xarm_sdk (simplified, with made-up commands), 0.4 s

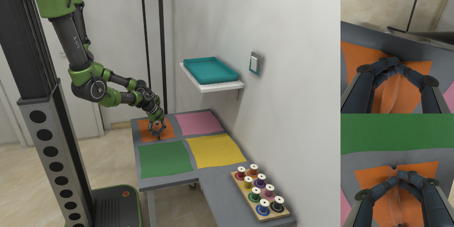R 395 29 37, 0 0 -100, -100 0 0, 0, tips 0 -6 142, 12 8 144, -12 9 145. L 408 235 18, 0 0 -100, 99 15 0, 0, tips 0 5 142, 12 -6 144, -12 -6 145. Base. Camera 263 -1042 777, 17 85 -50, 98 -21 -3
right.set_servo_cartesian([395.4, 29.4, 36.6, 180.0, 0.0, -90.2])
right.set_gripper_position(0)
right.move_thumb(0.0, -6.4, 142.2)
right.move_index(11.5, 8.5, 144.3)
right.move_middle(-11.5, 9.1, 144.9)
left.set_servo_cartesian([408.2, 235.5, 18.3, 179.9, 0.1, 98.8])
left.set_gripper_position(0)
left.move_thumb(0.0, 4.7, 141.7)
left.move_index(11.5, -5.9, 144.0)
left.move_middle(-11.5, -5.9, 144.6)
base.move(0.0, 0.0, 0.0)

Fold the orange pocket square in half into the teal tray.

right.set_servo_cartesian([395.7, 29.5, 36.3, 180.0, 0.0, -90.2])
right.move_thumb(0.0, 7.4, 135.3)
right.move_index(11.5, -1.8, 139.9)
right.move_middle(-11.5, -2.2, 140.1)
left.set_servo_cartesian([407.6, 235.9, 15.2, 180.2, 0.1, 98.6])
left.move_thumb(0.0, -4.3, 137.2)
left.move_index(11.5, 1.2, 141.0)
left.move_middle(-11.5, 2.2, 140.5)
base.move(0.0, -0.1, 0.0)
